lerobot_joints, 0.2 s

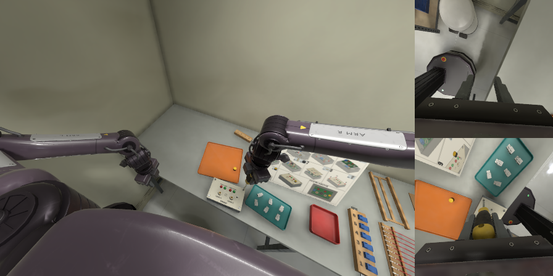R joints 98 22 -111 106 -71 2 52, 415 -59 200, 0 -1 -100, -86 -51 1, 33. L joints 85 87 -122 121 -57 -18 35, 291 366 103, 0 0 -100, 99 12 0, 42. Torso joints 829. Base. Head 20 50. Camera 127 28 755, 60 22 -77, 34 -94 0
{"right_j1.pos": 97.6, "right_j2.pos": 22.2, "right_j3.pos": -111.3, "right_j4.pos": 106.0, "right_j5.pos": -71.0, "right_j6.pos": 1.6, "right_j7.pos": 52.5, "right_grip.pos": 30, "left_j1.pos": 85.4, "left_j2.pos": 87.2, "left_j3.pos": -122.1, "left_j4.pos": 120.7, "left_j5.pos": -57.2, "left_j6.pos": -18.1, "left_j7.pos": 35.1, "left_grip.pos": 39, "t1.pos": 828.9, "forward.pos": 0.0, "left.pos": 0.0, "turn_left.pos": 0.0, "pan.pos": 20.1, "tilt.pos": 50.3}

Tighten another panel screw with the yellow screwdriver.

{"right_j1.pos": 97.6, "right_j2.pos": 22.4, "right_j3.pos": -111.9, "right_j4.pos": 105.7, "right_j5.pos": -69.9, "right_j6.pos": 1.9, "right_j7.pos": 67.4, "right_grip.pos": 0, "left_j1.pos": 85.2, "left_j2.pos": 86.9, "left_j3.pos": -122.3, "left_j4.pos": 120.5, "left_j5.pos": -56.8, "left_j6.pos": -18.1, "left_j7.pos": 35.1, "left_grip.pos": 39, "t1.pos": 830.7, "forward.pos": 0.0, "left.pos": 0.1, "turn_left.pos": 0.0, "pan.pos": 20.1, "tilt.pos": 50.3}
